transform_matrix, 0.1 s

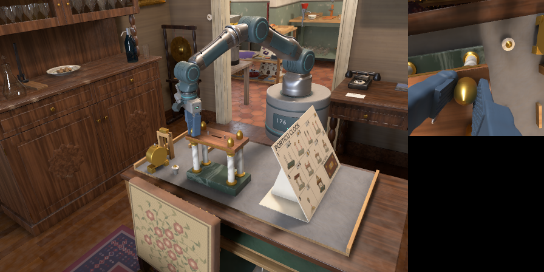R 725 -185 236, -1 0 -100, -44 -90 0, 24. Base. Camera 1615 543 796, -71 -54 -45, -58 82 -6
matrix: 0.897 -0.441 -0.008 0.725 -0.441 -0.897 -0.001 -0.185 -0.007 0.005 -1.000 0.236; gripper: 0.024
base: 0.000 0.000 0.000

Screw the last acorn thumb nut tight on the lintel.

matrix: 0.846 -0.533 0.003 0.724 -0.533 -0.846 0.003 -0.183 0.001 -0.004 -1.000 0.236; gripper: 0.013
